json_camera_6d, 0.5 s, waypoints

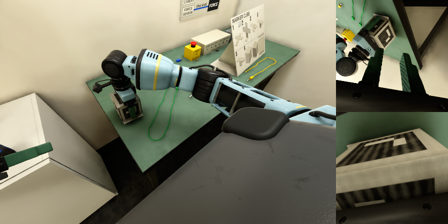R -176 -16 582, -3 67 74, -56 -63 54, 92. L -290 86 298, 31 -16 94, -90 27 35, 27. Base. Camera 1231, 0 -63 -77
{"right": {"position": [-0.176, -0.016, 0.582], "rotation": [-0.825, 0.402, -0.397, -0.564, -0.628, 0.536], "gripper": 0.092}, "left": {"position": [-0.290, 0.086, 0.298], "rotation": [0.304, 0.951, 0.058, -0.899, 0.267, 0.347], "gripper": 0.027}, "base": [0.000, 0.000, 0.000]}

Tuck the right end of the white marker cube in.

{"right": {"position": [-0.175, -0.009, 0.592], "rotation": [-0.782, 0.486, -0.392, -0.624, -0.606, 0.494], "gripper": 0.085}, "left": {"position": [-0.290, 0.086, 0.298], "rotation": [0.304, 0.951, 0.058, -0.899, 0.266, 0.347], "gripper": 0.027}, "base": [0.000, 0.000, 0.000]}
